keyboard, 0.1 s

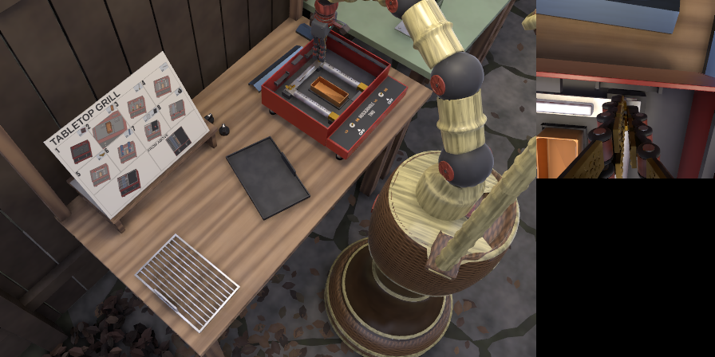R 183 1306 1264, 0 100 0, 54 0 84, 2. Base. Camera 2218, 0 87 50, 100 0 0

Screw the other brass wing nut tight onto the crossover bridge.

> e12 x2
